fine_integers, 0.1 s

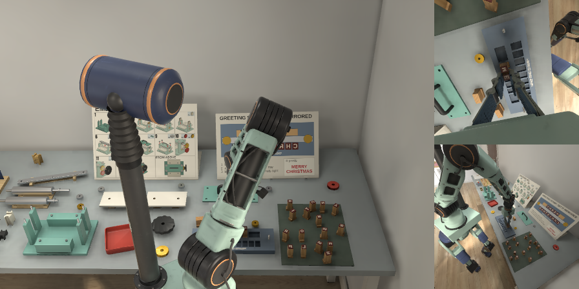R 287 298 857, 0 0 -100, -52 -86 0, 17. Base. Camera -286 -713 2015, 37 73 -58, 88 -47 -4
28653,29764,85710,30266,-8407,-70,1678,0,0,0

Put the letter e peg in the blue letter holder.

28653,29764,85710,30257,-8405,66,2698,-19,15,0
